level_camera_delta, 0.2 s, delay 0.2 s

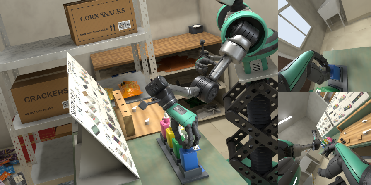R 286 524 1657, 45 1 -89, -89 1 -45, 51, tips 15 14 124, 24 80 126, 6 80 125, -10 40 66, -21 39 60. L 64 576 995, 1 100 0, -74 0 68, 24, tips 16 -25 124, 24 -62 125, 6 -66 125, -10 -40 61, -21 -40 56. Base. Camera 707, -6 34 94, 99 17 0

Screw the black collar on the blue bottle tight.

R500500500500500500499t500500500i500500500m499499500r500500500l500500500 L502500498499586501485t500476493i498511496m500511496r500500497l500499497 B500500500
